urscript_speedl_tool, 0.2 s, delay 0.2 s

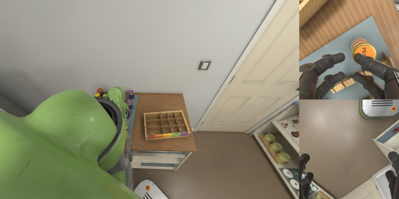R 507 605 -69, 0 100 0, -74 0 67, 126, tips 18 -74 147, 18 74 147, -18 74 147, -18 -74 147. L -186 681 445, 1 100 0, -59 1 -81, 13, tips 19 15 146, 18 -15 146, -18 -15 146, -18 15 146. Base. Head 42 47. Camera 1670, 0 73 68, 100 0 0

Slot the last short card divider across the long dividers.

speedl(in_tool([0.000, 0.000, 0.000, 0.00, 0.00, 0.00]), a=5) # right
rq_move(0) # right
set_thumb([0.000, 0.000, 0.000]) # right
set_index([0.000, 0.000, 0.000]) # right
set_middle([0.000, 0.000, 0.000]) # right
set_ring([0.000, 0.000, 0.000]) # right
speedl(in_tool([-0.138, 0.171, 0.006, -0.01, 0.00, -0.71]), a=5) # left
rq_move(228) # left
set_thumb([0.000, 0.000, 0.000]) # left
set_index([0.000, 0.000, 0.000]) # left
set_middle([0.000, 0.000, 0.000]) # left
set_ring([0.000, 0.000, 0.000]) # left
set_base([0.000, 0.000, 0.00])
set_head([0.00, 0.00])
